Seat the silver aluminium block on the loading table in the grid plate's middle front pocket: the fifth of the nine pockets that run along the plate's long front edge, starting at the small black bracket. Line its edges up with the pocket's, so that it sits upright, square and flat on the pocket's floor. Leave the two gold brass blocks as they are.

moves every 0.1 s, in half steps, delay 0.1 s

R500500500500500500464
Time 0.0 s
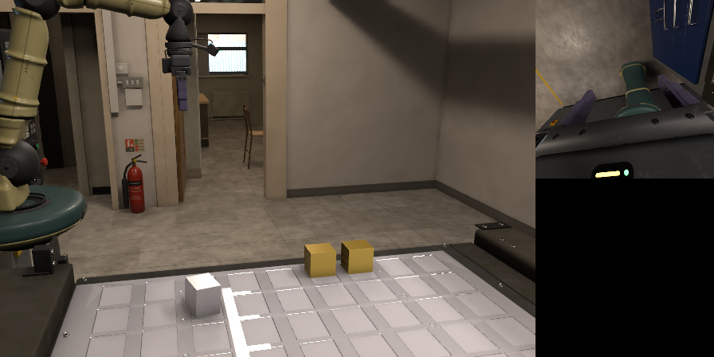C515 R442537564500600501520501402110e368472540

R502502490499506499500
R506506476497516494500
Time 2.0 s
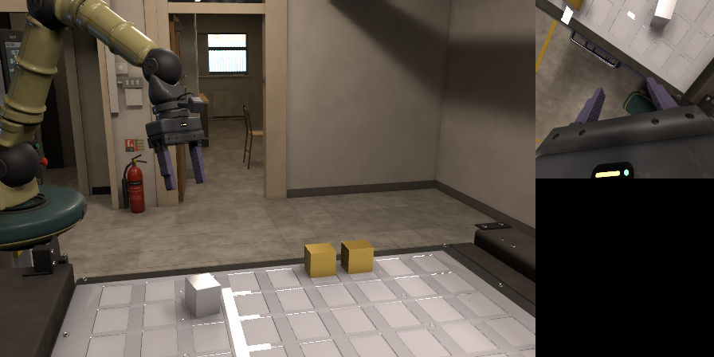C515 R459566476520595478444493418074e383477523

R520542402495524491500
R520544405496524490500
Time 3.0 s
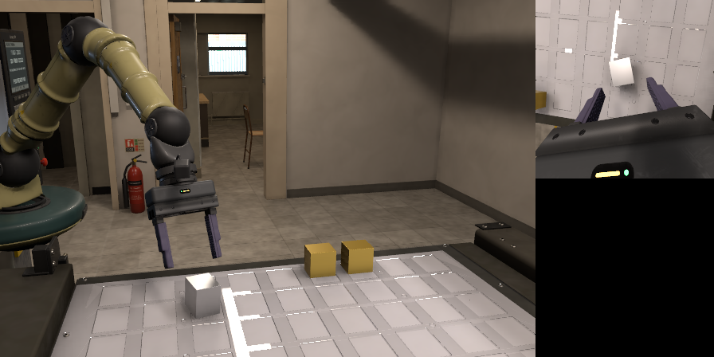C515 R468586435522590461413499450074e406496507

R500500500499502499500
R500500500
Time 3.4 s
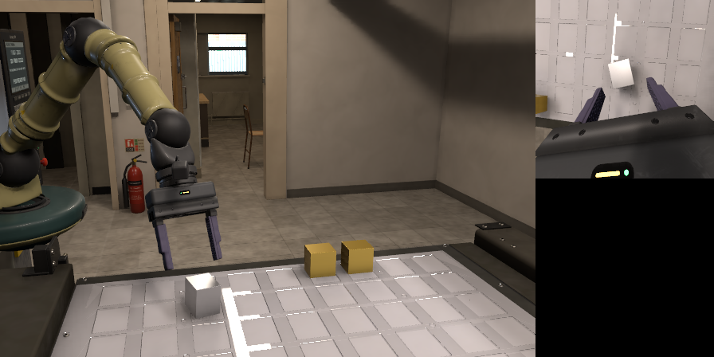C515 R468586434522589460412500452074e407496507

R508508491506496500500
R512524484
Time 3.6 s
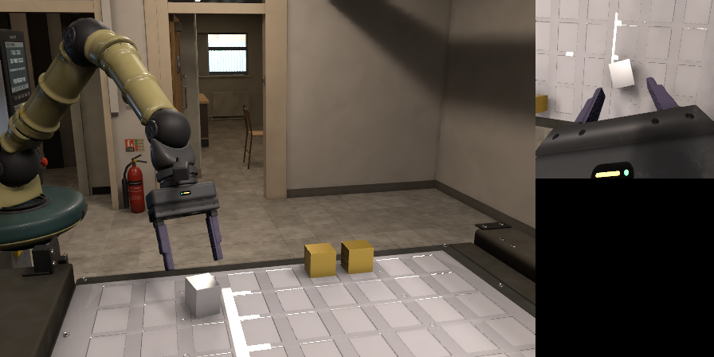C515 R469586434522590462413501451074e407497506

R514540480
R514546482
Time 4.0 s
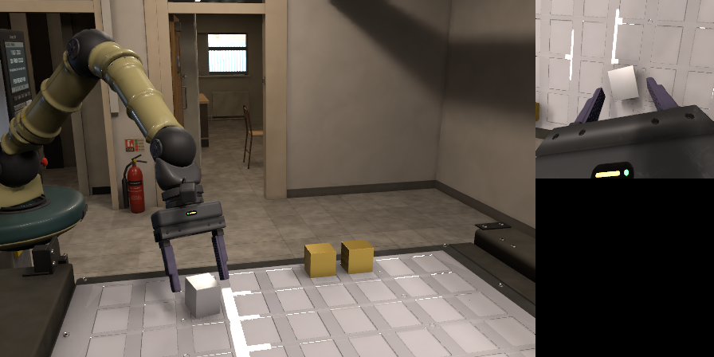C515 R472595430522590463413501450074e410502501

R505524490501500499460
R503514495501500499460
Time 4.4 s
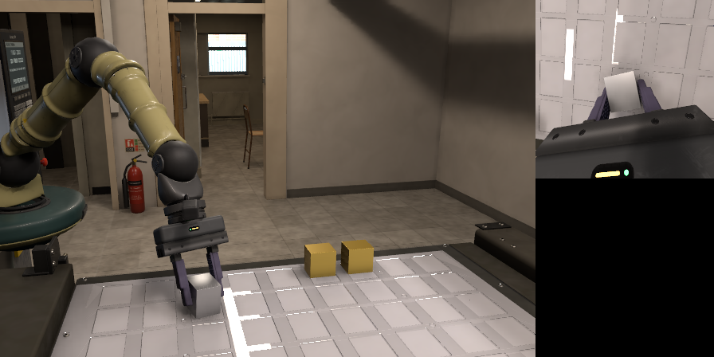C515 R473599428523590463413502450042e412506498

R500502500500500500490
R500500500500500500490
R500500500500500500490
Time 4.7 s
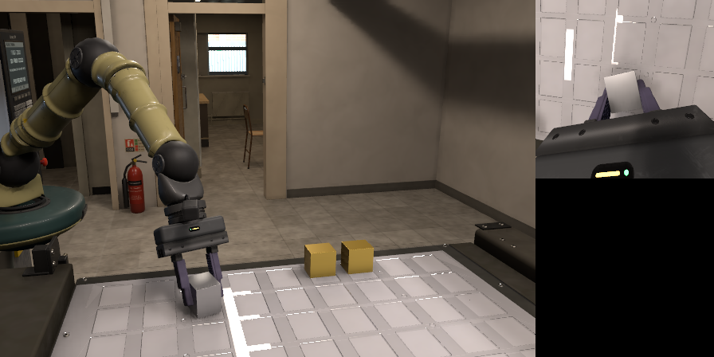C515 R473600428522590463413501450042e413506498

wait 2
R500496500
R500488500501498499500
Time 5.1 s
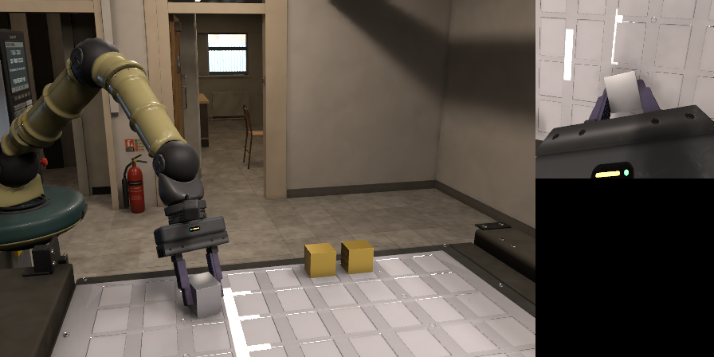C515 R473600428522590463413501450042e413507498

R501476501500484497500
R503466503497470497500
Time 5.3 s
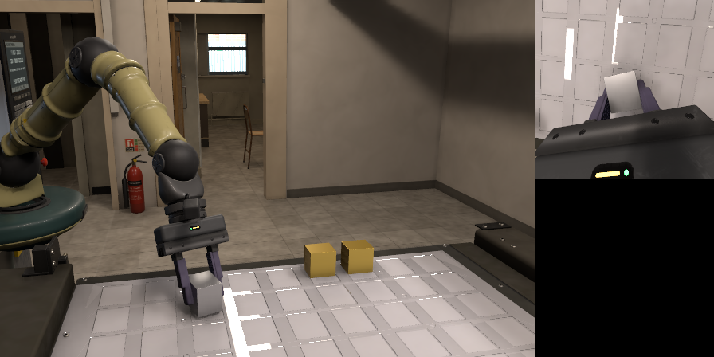C515 R473598428523590464414502448042e412506498

R513460512497464497500
R527460521500462497500
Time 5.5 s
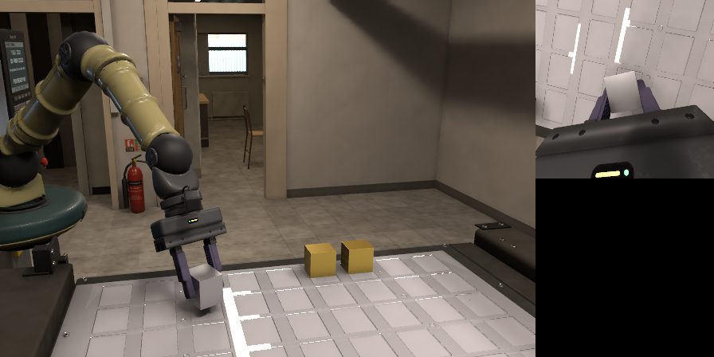C515 R474595429529590466422502438042e408503496

R542470532500462497500
R549480537497464497500
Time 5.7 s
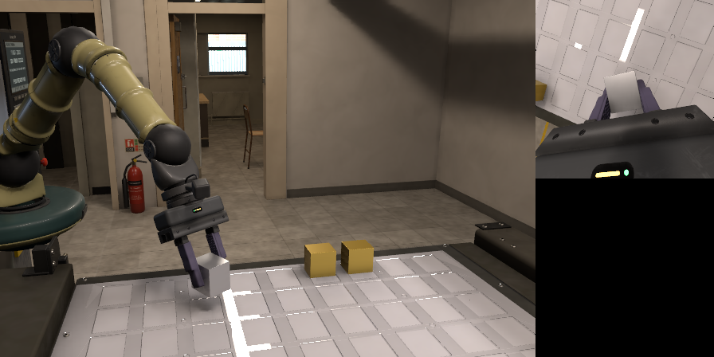C515 R477591431534589471431503427042e405501494

R553488541497464497500
R551492543500462497500
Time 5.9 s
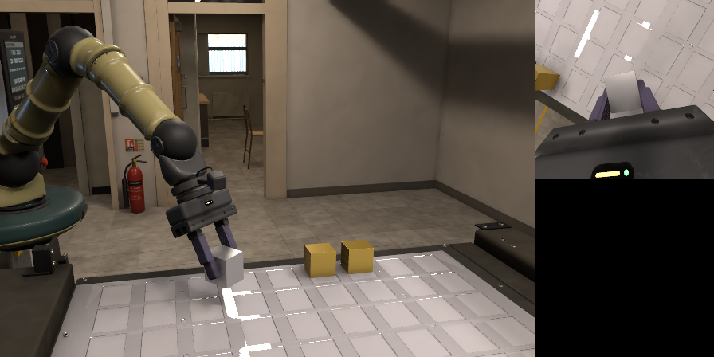C515 R483589436539589475442502419042e404501492

R551496543500462497500
R550496541499464496500
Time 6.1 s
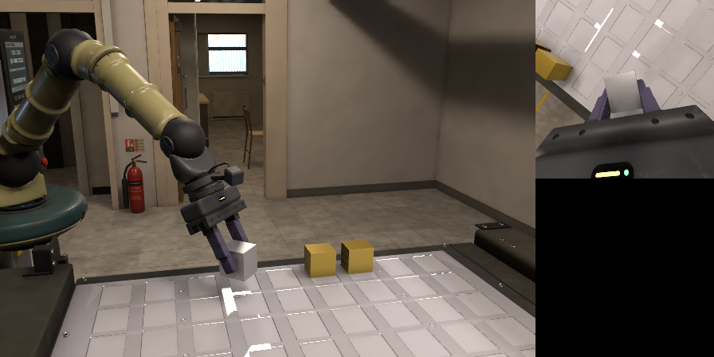C515 R488589440543588481454503411042e404502491

R551498543499464496500
R551500543499462496500
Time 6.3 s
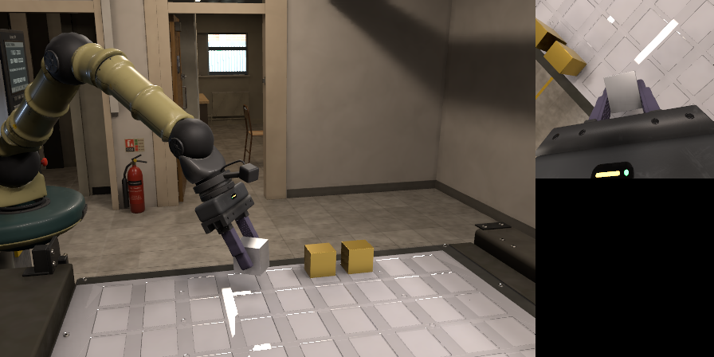C515 R494589445546588486466503406042e404504489

R550504541499462499500
R547508541499464499500
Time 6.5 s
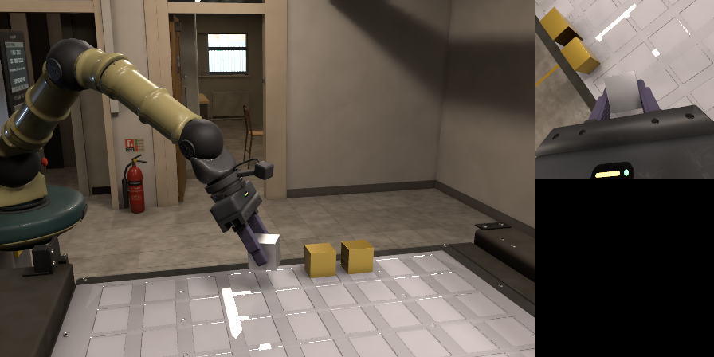C515 R500589449549587493480503402042e406507486

R536516535499464496500
R521524524499462496500
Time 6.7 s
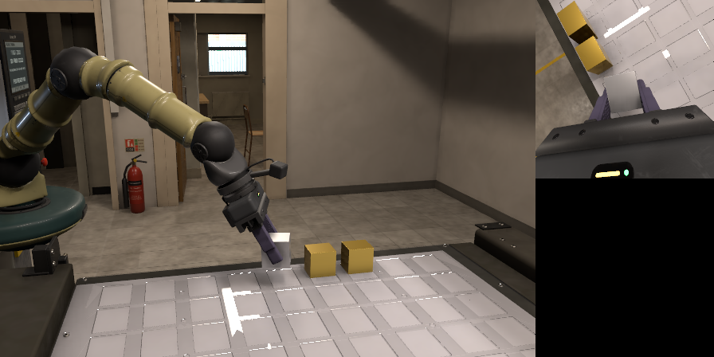C515 R505590454550587499494502400042e408511485

R508522512500462497500
R501518504500466497500
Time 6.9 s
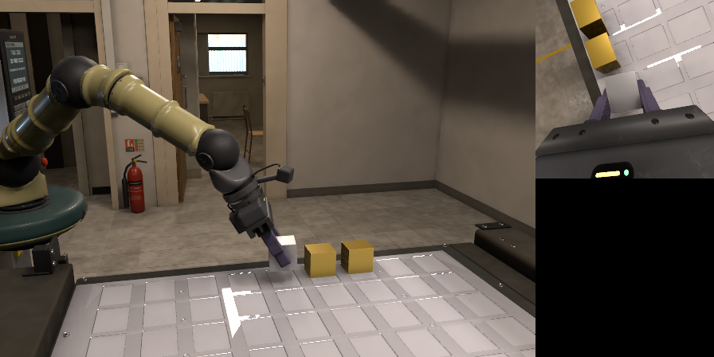C515 R507593456551586506508502400042e408515481

R500514503500480497500
R500510503
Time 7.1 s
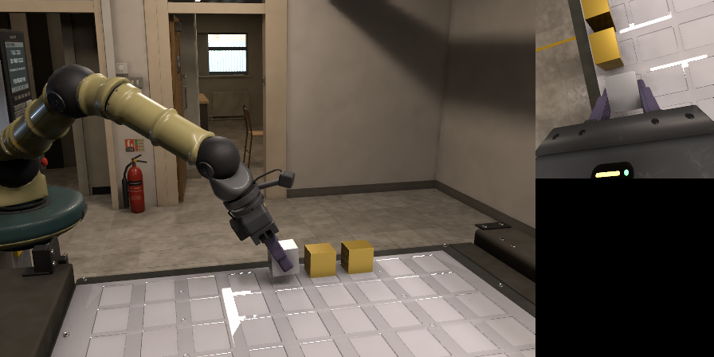C515 R507595456550586512520502402042e408519478

R500504503
R499500501500500500500
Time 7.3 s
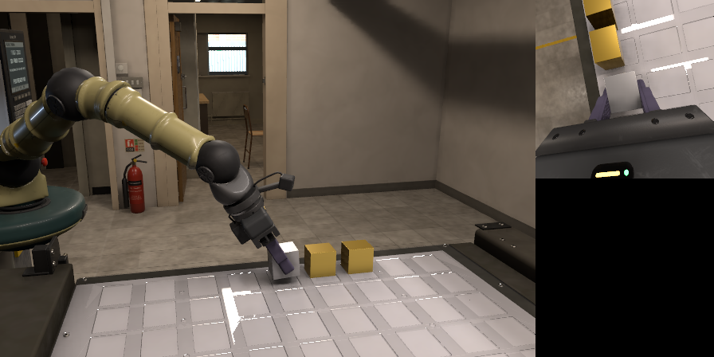C515 R507596456551585512521502402042e408520477

hold
hold
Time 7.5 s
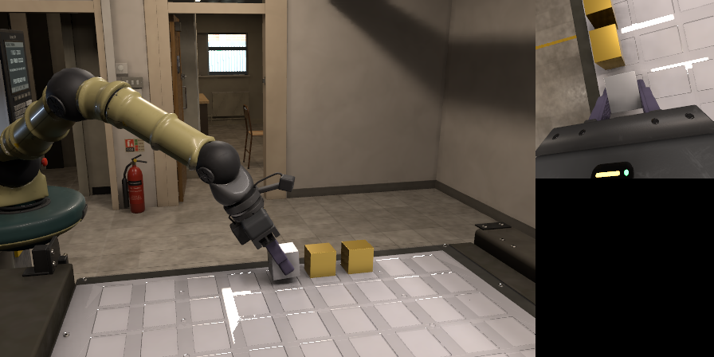C515 R507596456551585512521502402042e408520477

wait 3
R497496500
hold
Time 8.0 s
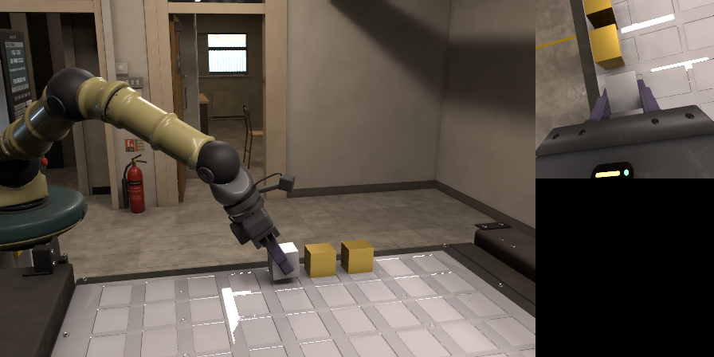C515 R507596456551585512521502402042e408520477

hold
hold
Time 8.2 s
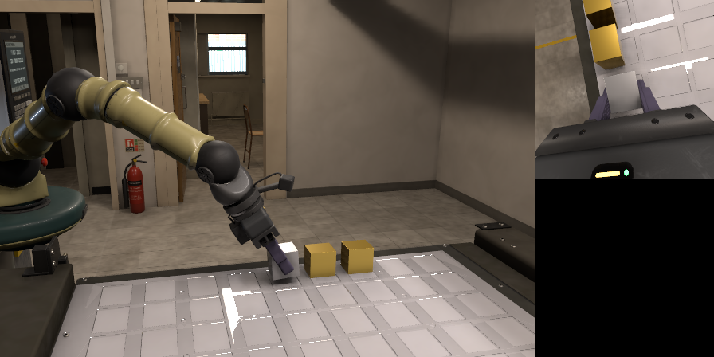C515 R507596456551585512521502402042e408520477

R500506500
R501514501499500501500
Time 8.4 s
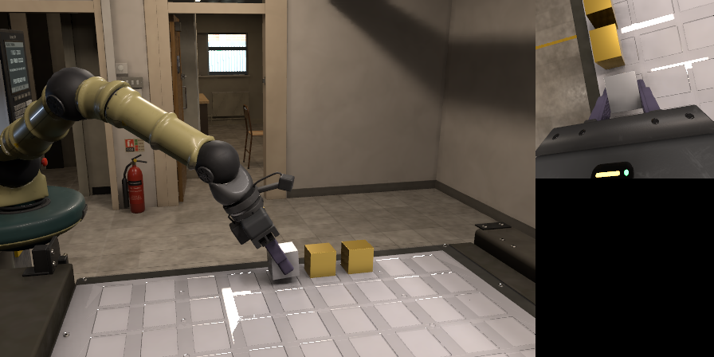C515 R507596456551585512521502402042e408520477

R499514501
R499506501
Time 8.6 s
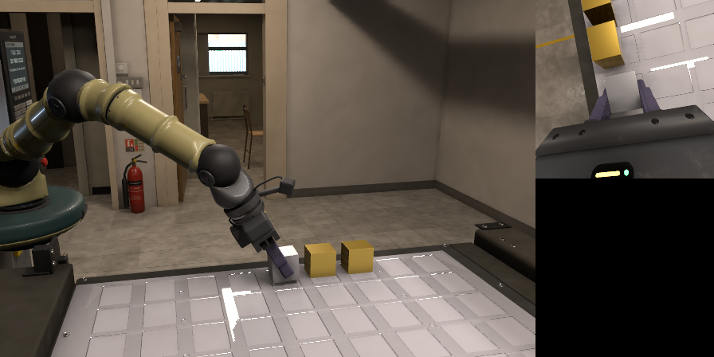C515 R507598456550586512521501402042e409521477

R496500498501500501500
R494498500500500503500
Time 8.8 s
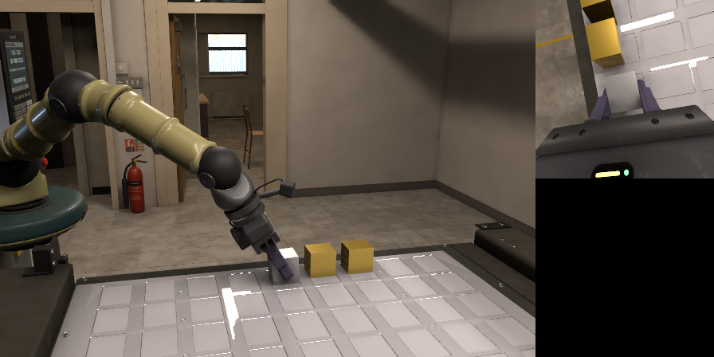C515 R507599456550586512521501402042e409521477

R497500500498500504500
R499502501498500507500
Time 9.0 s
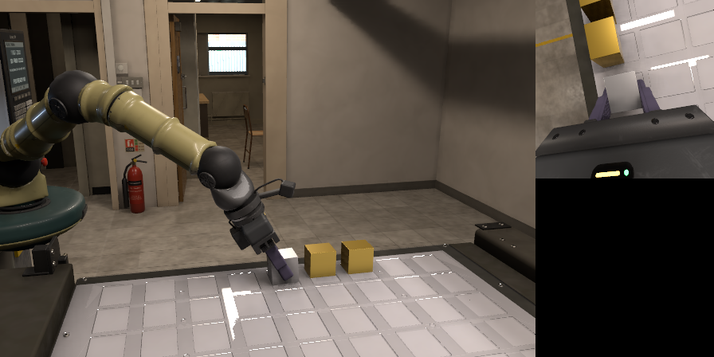C515 R506599456549586511520501402042e409521477

R500502500498500507500
R501504501498500507500
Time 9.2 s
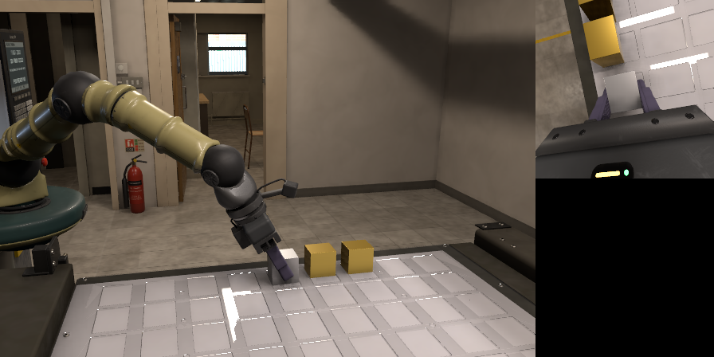C515 R507599456546588511521501402042e410521478

hold
hold
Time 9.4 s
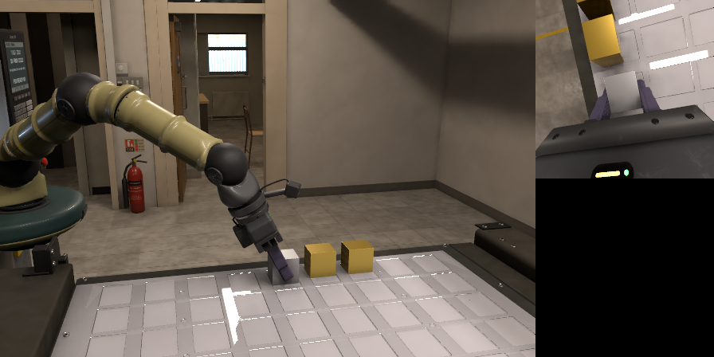C515 R507599456544589510520501402042e412522479

hold
R500498500
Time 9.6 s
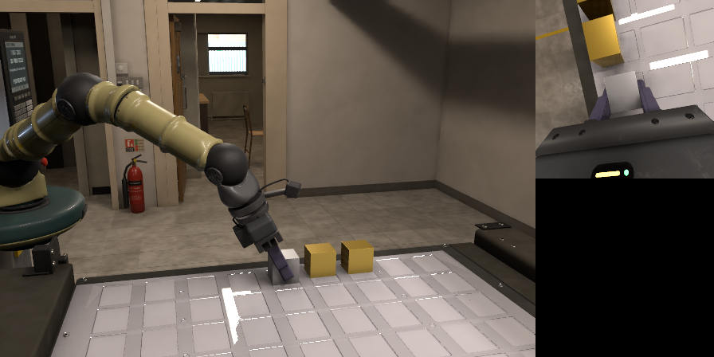C515 R507600456545589510520501402042e412522479

hold
hold
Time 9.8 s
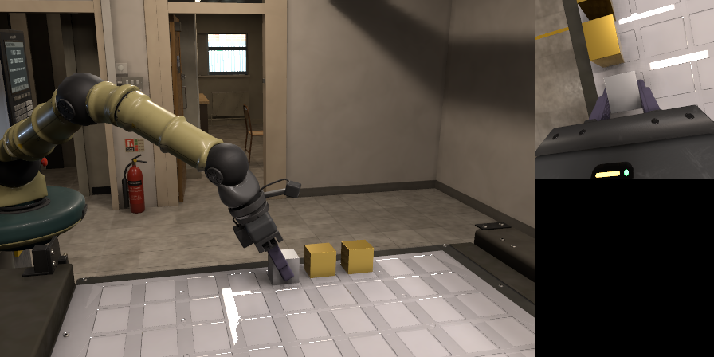C515 R507600456545589510520501402042e412522479

hold
R500500500500500500520
hold
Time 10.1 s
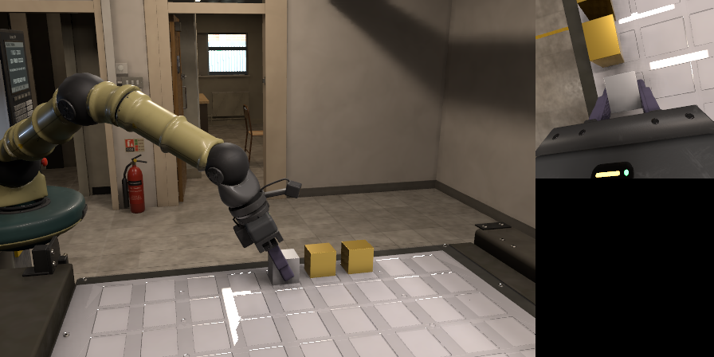C515 R507599456544589510520501402042e412522479

hold
hold
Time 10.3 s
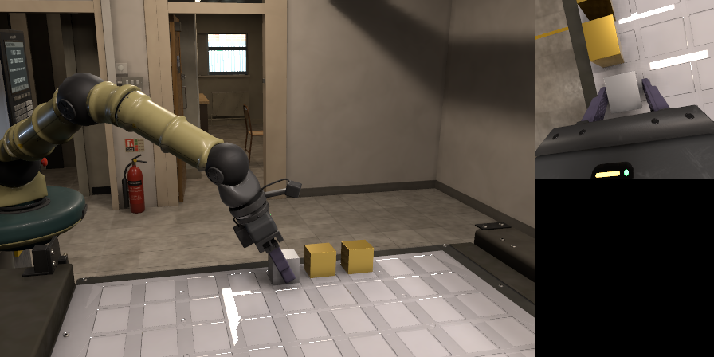C515 R507600456544589510520501402063e412522479

R497496500
R492486500
